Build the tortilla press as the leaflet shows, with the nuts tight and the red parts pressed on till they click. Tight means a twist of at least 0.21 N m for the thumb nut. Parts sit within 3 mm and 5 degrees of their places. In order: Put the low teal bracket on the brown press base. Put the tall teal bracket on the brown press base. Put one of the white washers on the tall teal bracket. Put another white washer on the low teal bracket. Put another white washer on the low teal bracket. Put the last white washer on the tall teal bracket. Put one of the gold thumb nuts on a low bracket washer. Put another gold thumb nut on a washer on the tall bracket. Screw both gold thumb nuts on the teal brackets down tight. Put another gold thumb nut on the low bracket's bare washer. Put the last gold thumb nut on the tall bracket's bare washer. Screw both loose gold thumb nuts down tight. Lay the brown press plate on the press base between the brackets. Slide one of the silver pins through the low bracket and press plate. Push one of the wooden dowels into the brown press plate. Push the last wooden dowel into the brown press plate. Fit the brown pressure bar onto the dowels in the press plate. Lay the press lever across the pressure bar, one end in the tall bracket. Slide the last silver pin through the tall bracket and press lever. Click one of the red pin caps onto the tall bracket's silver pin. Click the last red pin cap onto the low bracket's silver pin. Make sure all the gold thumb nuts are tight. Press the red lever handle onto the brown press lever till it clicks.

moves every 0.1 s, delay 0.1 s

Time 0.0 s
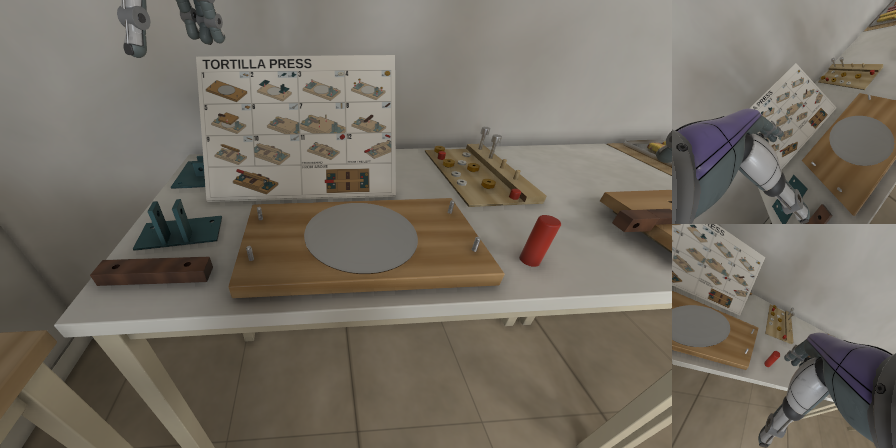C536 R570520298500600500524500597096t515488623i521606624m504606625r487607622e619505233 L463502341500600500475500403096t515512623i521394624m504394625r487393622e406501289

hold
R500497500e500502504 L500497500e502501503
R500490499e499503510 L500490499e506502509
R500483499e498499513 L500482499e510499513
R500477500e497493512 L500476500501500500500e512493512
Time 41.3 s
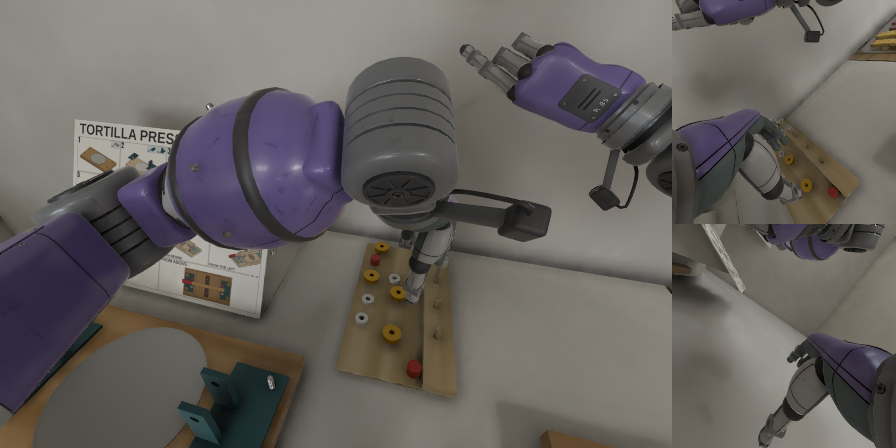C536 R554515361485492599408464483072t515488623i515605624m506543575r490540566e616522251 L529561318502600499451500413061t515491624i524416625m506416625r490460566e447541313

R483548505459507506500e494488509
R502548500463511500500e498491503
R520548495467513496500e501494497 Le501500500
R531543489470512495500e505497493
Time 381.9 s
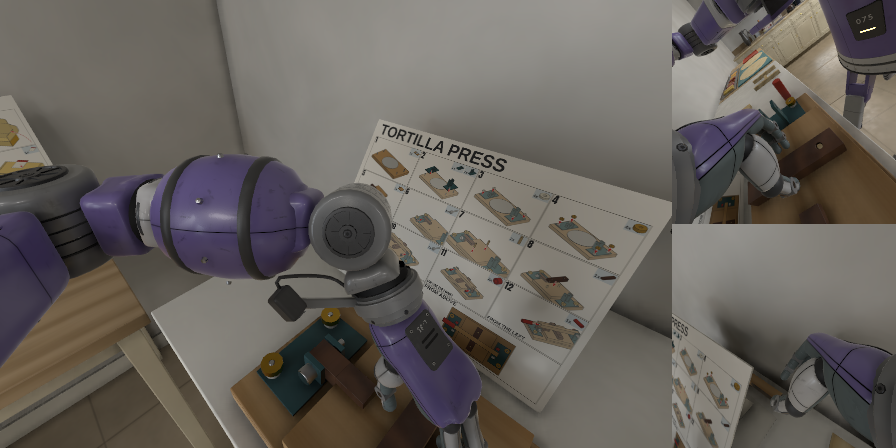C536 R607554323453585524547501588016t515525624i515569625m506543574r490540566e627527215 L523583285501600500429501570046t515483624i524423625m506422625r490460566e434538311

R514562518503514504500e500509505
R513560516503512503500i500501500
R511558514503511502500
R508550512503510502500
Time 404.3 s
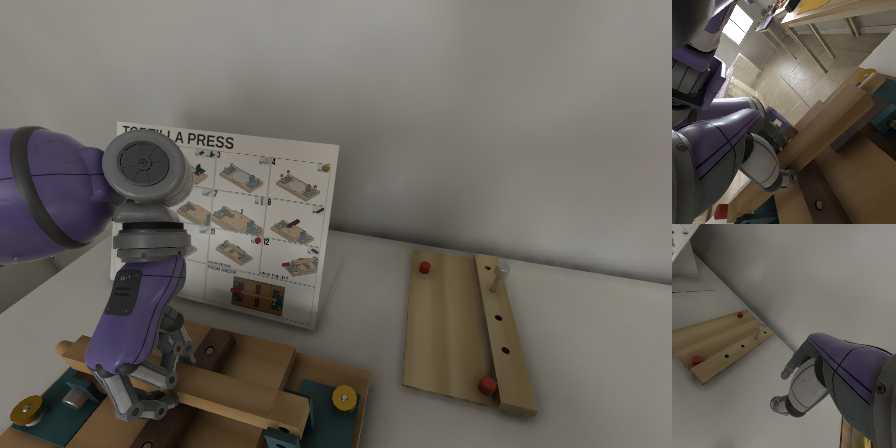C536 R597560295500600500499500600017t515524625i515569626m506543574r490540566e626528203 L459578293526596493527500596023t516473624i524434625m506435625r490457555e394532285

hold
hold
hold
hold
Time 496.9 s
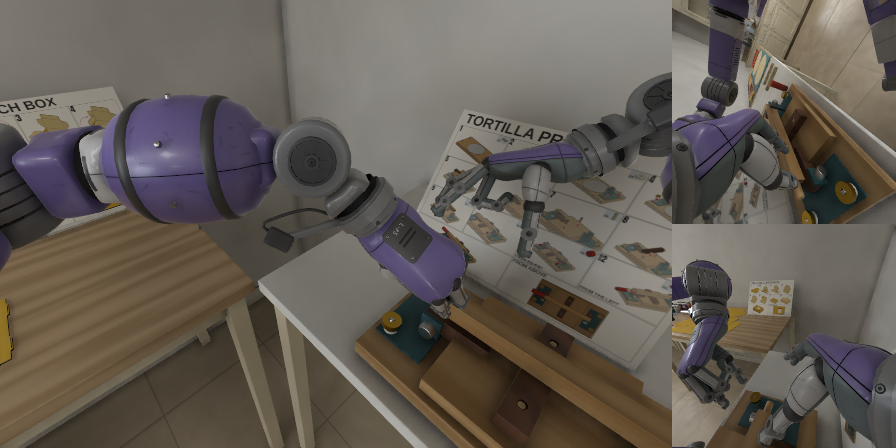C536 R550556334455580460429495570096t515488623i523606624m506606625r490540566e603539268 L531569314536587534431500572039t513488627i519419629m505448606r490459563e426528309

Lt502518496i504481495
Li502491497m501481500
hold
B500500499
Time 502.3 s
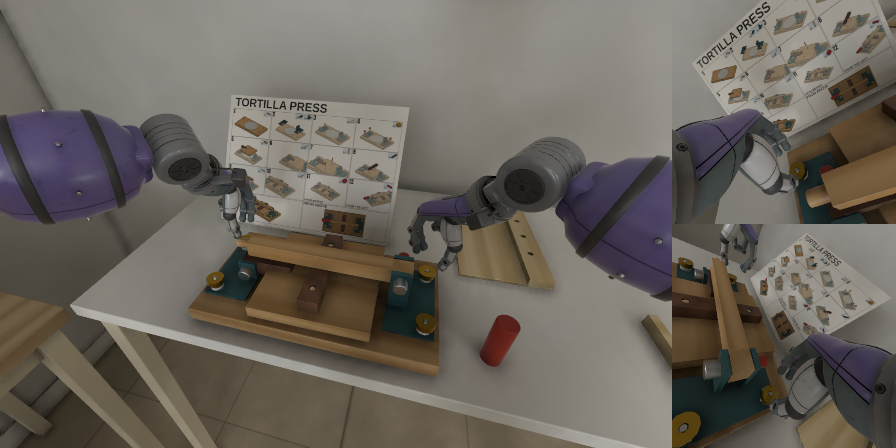C536 R543585350500600500450500587037t515521624i524573625m506573625r490540566e600541270 L456585372500600500489500401037t515479625i524428625m506428625r490460566e401528293

R500508500
hold
R500501499 L500501499
R500504500 L500505500
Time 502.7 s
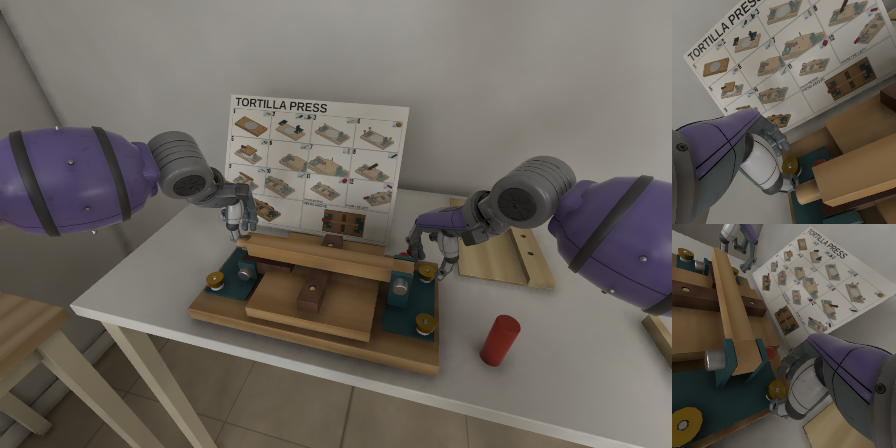C536 R543589350500600500450500587037t515521624i524573625m506573625r490540566e600544269 L456589372500600500489500401037t515479625i524428625m506428625r490460566e401530293

R500508500 L500509500
R500509500 L500509500
R500508500e501500500 L500508499
R500505500 L500505500
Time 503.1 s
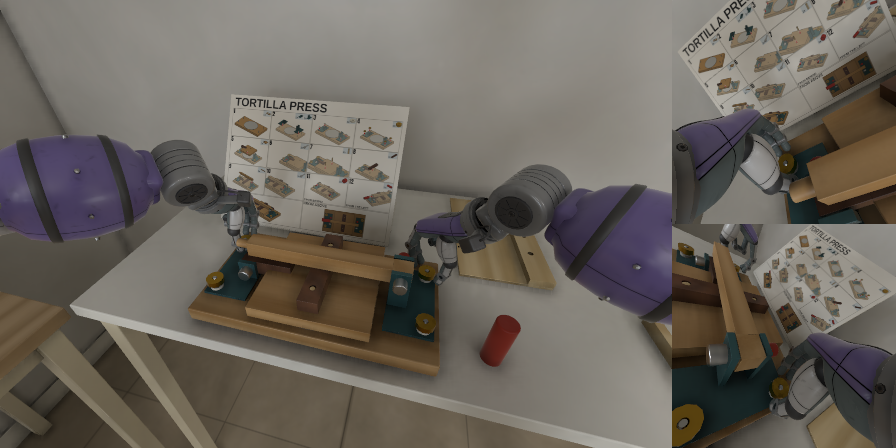C536 R543592350500600500450500587037t515521624i524573625m506573625r490540566e600545269 L456592371500600500489500401037t515479625i524428625m506428625r490460566e402531293

hold
hold
hold
Rt500503500i500498500m500498500 L500500501t500496499i500502500m500502500
R499500501t500505500i500495500m500496500 L499499502t500494499i500504500m500504500
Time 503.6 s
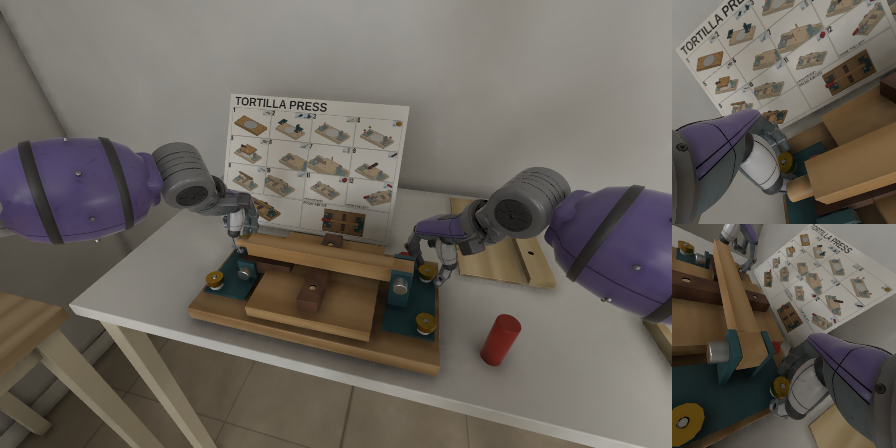C536 R543592350500600500450500587037t515521624i524572625m506573625r490540566e600544269 L456593372500600500489500401036t515479625i524428625m506428625r490460566e402531293

Rt500505500m500496500 Lt500494500i500504500
Rt500505500i500495500m500496500 Li500504500m500504500
R500500500500501500500t500499500i500495500m500496500 Lt500502500i500504500m500504500
Rt500499500i500495500m500496500 Li500504500m500504500
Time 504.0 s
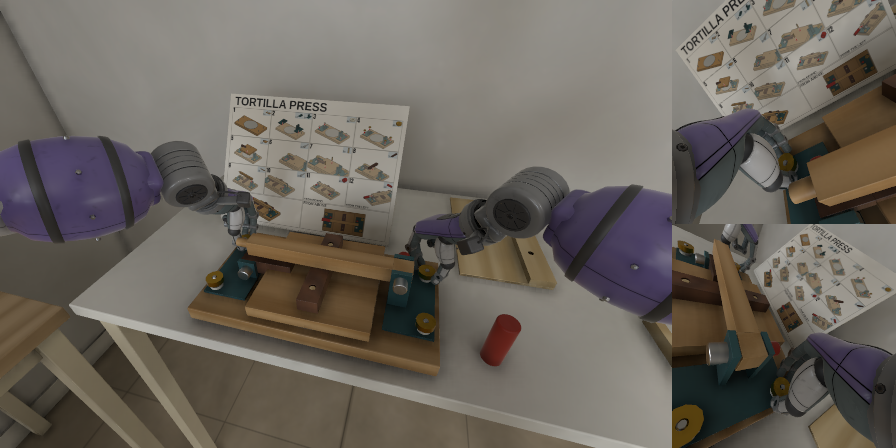C536 R543592350500600500450500587028t515525625i524567625m506568625r490540566e600544269 L456592372500600500489500401027t515474625i524432625m506432625r490460566e402531293

Ri500495500m500496500 Li500504500m500504500
Ri499500500m500496500 Li500504500m500499500
Ri500501500m500496500 L500500500500501500500i500502500m500499500
R500500500500501500500m500498500 L500500499500502500500t500491499i499503499m500504499r500500499
R500500500500506500500t501510498i500494498m500497498r500500499 L500500499500506500500t501481495i499508497m500509497r500500497
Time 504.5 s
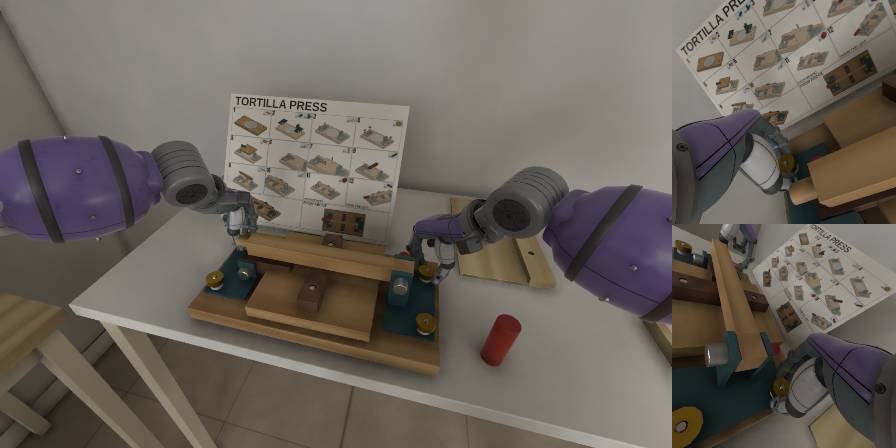C536 R543592350500600500451500587026t515523625i524565626m506563626r490540566e600544269 L456592372500600500488500401026t515476624i524436626m506434625r490460566e402531293

R500500500500511500500t501516496i499491498m500494497r500500497 L500500500500510500500t502479494i498510497m500511496
R500500500500513500500t501513497i499493498m500495498 L500500500500513500500t501485496i499508498m500508497r500500497
R500500500500514500500t502514497i499492498m500495498r500500497 L501500500500514500500t500484496i499509498m499509497r500500497
R500500500500515500500t503516496i498491498m500493498r500500497 L501500500500515500500i499509497m499508497e499497499
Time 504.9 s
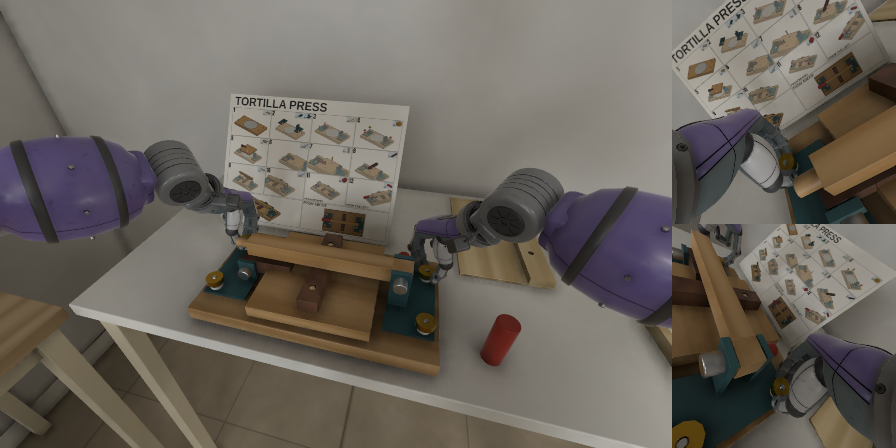C536 R543593350500600500463500593022t513526624i524563625m506562625r490540564e600545269 L456592372500600500476500403021t517472624i523437625m507436625r490460563e401531292

R500500500500515500500t505518495m499493497 L501500500500515500500t498482495i499510497m500509497r500500497
R500500501500514499500t506519495i498491497m499492497r500500497 L501500500500514500500t497479493i498511496m500509496r500499497
R501500500500514499500t508522494i498490497m499491496r500500497 L501500500500515500500t496477492i498512496m500510496
R501500500500515500500t509524493i498489496m500490496 L501500500500515500500r500499497
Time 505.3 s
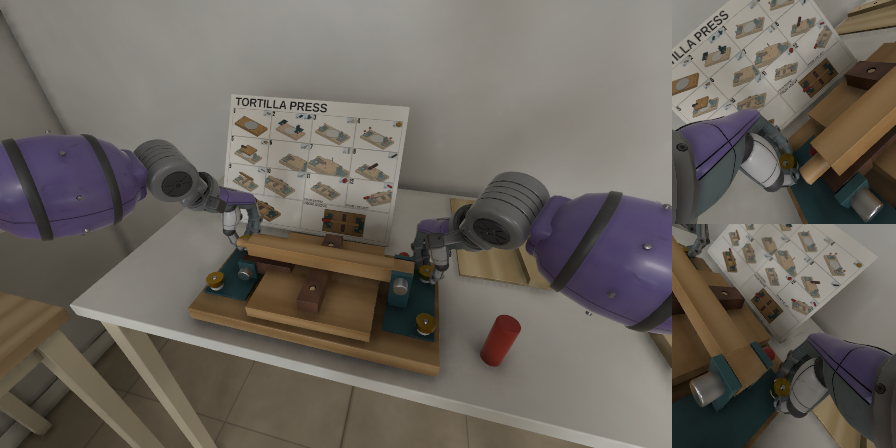C536 R543593350500600500484500599020t511526624i524561625m506562625r490540561e598545270 L456593372500600500456500410020t520472624i524437625m506438625r490460560e400531292

R501500500500515500500t510525492r500501497 L501500499500515500500t494477492r500499498
R500500501500515500500t511524492i498489496 L501500499500516500500t492477492r500499498
R501499500500515500500t513524492m499489495 L501500499500516500500
R501499500500515500500t515525492r500501499 L502500499500515500500t490477492m501508497r500499499
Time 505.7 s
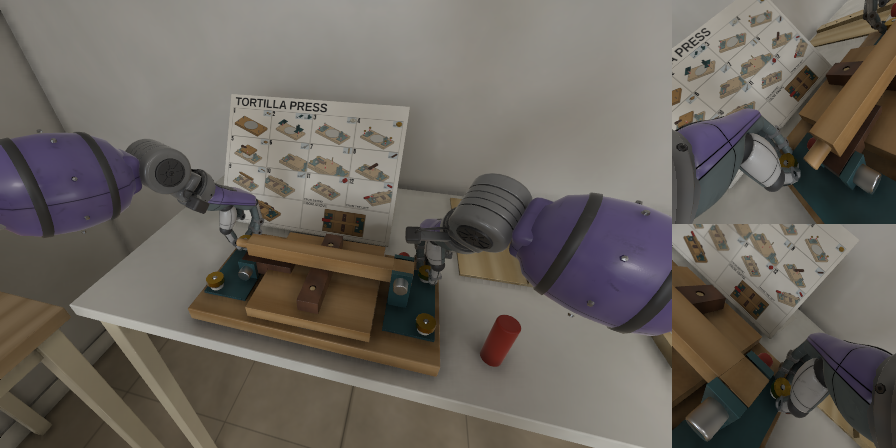C536 R543593350500600500506500600019t508527623i524560625m507562625r490541557e596546272 L456593372500600500437500422019t522472624i523437625m505439624r490458557e401532292

R501500500500514500500e492498507 L502500499500515500500t489477492
R501499500500509500500t517524492i497489496r500502499 L501500499500510500500t487477492
R500499500500504499500
Rt518525492
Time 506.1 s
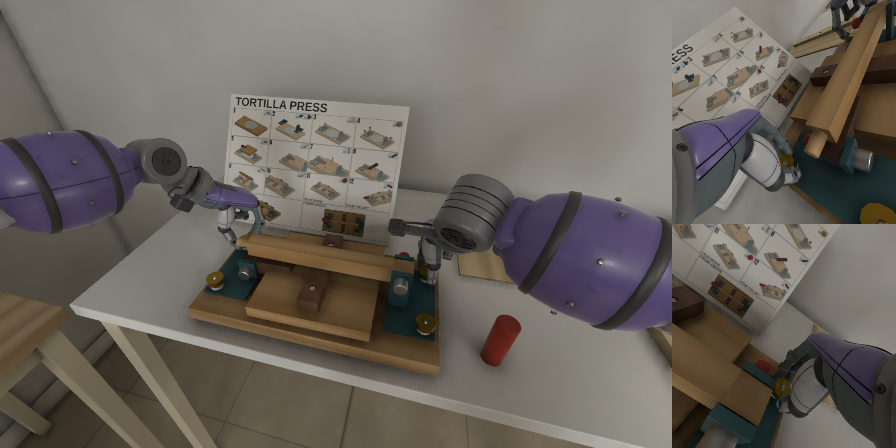C536 R543593350500600500523500597019t508528623i525561625m507562625r490543556e594546274 L457593372500600501424501435019t523472624i524438625m505439625r490457556e402533294

Lt485477491
Rt519525492
hold
hold
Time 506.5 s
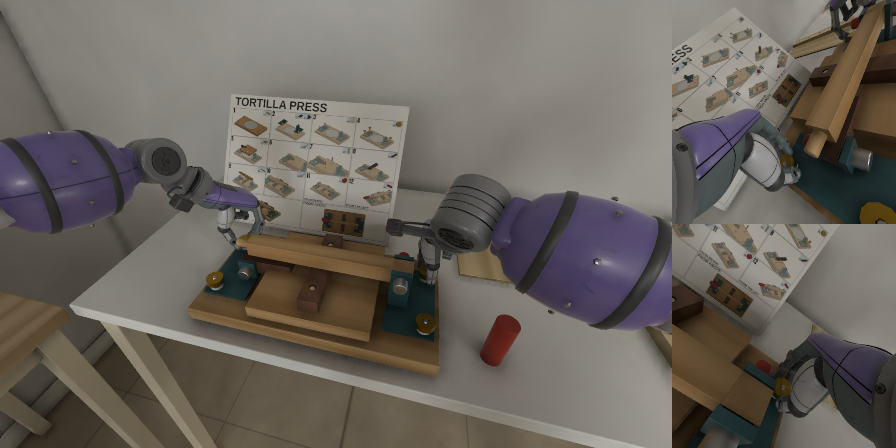C536 R543593350500600500523500597019t508527624i524561625m506562625r490544555e593546274 L457593372500600500424500435019t522472624i524438625m505438625r490457556e402533294

R500499501 L499500500
hold
hold
R500499501500498500500t510513497i498494498m499494498 L499501500500499500500t493489497i499505498m501505498
R499499501500495500500t499500500i500499500m500500501 L499500500500496500500t500501500i500501500m500501500
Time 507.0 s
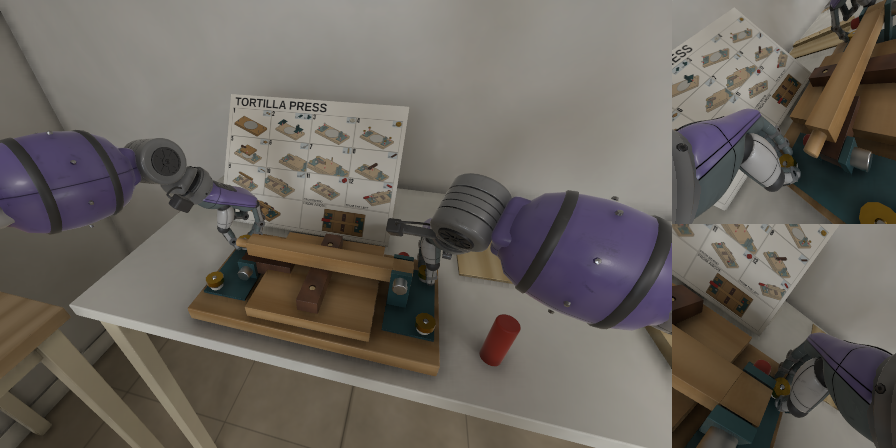C536 R543593350500600500523500597019t509527624i524561625m506562625r490544555e593546274 L456593372500600501424500435019t522472624i524438625m505438625r490457556e402533293

R499499501500493500500t500499500i500501500m500501500 L499500500499492500500i500499500m500499500
R499500500500489500500t500499500i500502500m500502500 L500501500499488500500t499502500i500499500m500499500
R499500500500479500500t501499500i500503500m500503500 L500501500500479500500t499502500i500499500m500498500e497492498
R500500500499469501500t501498500i500503500m500504500 L500501499500470500500t499503500i500498500m500497500
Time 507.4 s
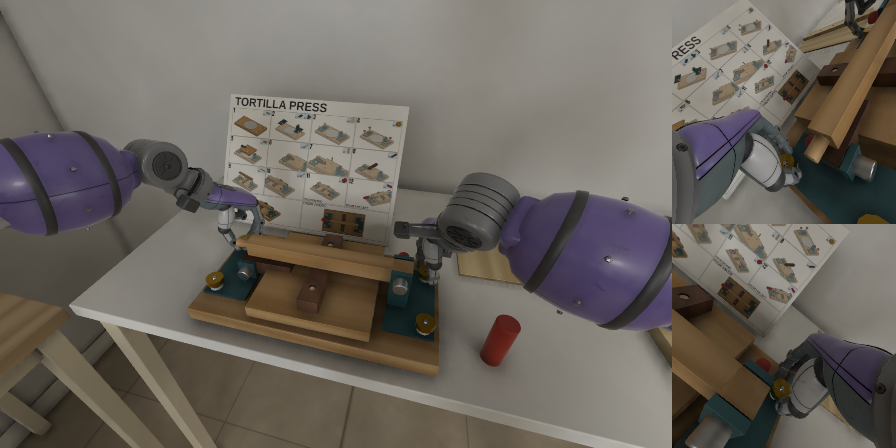C536 R543593350501600500511500599023t508524624i524562625m506563625r490544555e595546273 L456593372500600500433500426023t523473624i524436626m505436625r490457556e401533293

R500500500499463501500t504495500i500508500m500507500r500498504 L500500500500464500500t497506500i499493500m500492500r500501504e500500500
R500500500500460500500t505496500m500506500r500497506 L499500501500460500500t495504501i499492500r500502506
R500499500501471500500t505499500r500498507 L499499501501470500500t494502501i500495500m501495500r500503507
R500499500501487501500i499502500m500502500r500499506 L500499501501486500500t496500500m501499500r500501505
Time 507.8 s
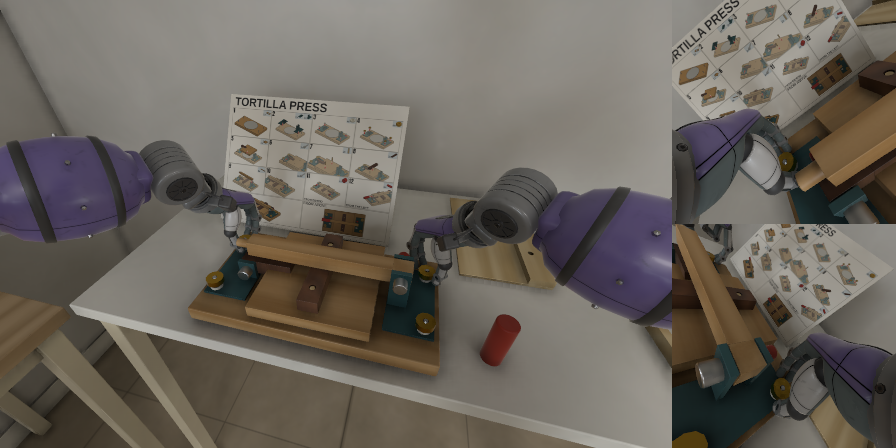C536 R543593350500600500460501592034t511520624i524569625m506570625r490541559e599545270 L456593372500600500478500403034t520478624i524429626m505429625r490458559e401531293

R500500500r500500504 Lr500500504
R500501500t501501500r500500503 L500500500t499500500
Ri500501500 Lt499500500r500500502
hold
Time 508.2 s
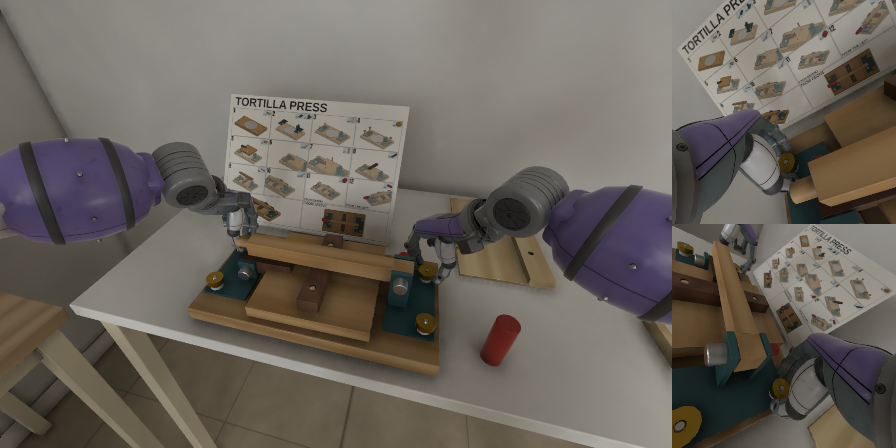C536 R543592351500600500450499587035t514521624i523571625m506572625r490541565e599545269 L456593372500600501490500401036t516478624i524428626m506428625r490460565e402532293

L501500500
R500501499
R500502499
hold
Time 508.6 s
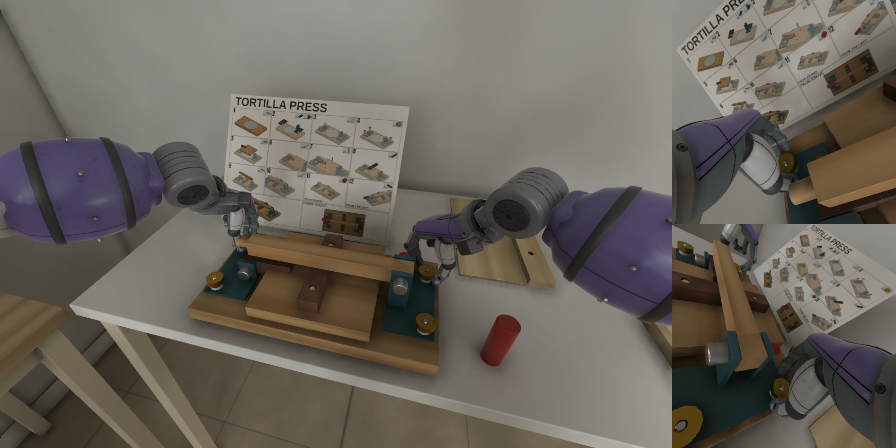C536 R543593350500600500450499587035t514522624i524572625m506572625r490541566e600545269 L456593372500600500490500401036t515478624i524428626m506428625r490460566e402532294

hold
R500499500i500499500m500499500 Lt500499500i500502500m500501500
Rt501504500i500495500m500495500 L501500500t500495500i500506500m500505500
hold
Rt500504500i500495500m500495500 L500500500500501500500t500495500i500506500m500505500
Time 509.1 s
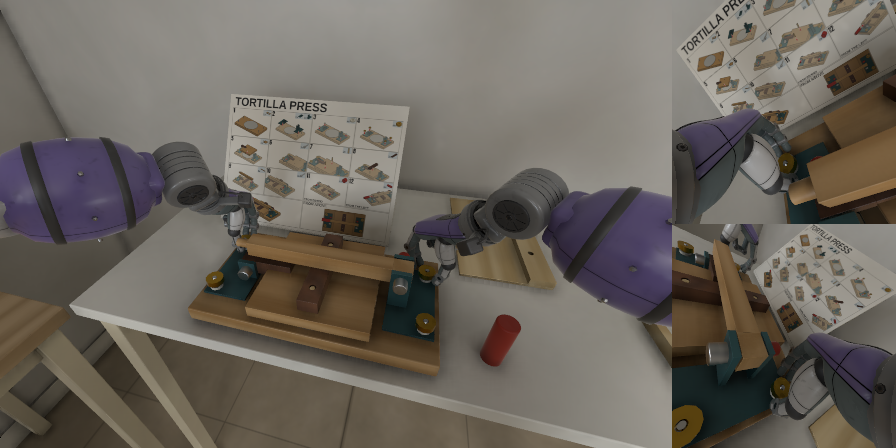C536 R543593350500600500450499587033t515522624i524571625m506570625r490541566e600545269 L456593372500600500490500401033t515477624i524430626m506429625r490460566e402532294

R500499500500501500500t500499500i500495500m500495500 Lt499500500i500506500m500505500
Rt500498500i500495500m500495500 L500500500i500506500m500505500
R500500501i500495500m500495500 Li500506500m500501500
Ri500495500m500500499 Lt501489498i499504498m500504498r500500499
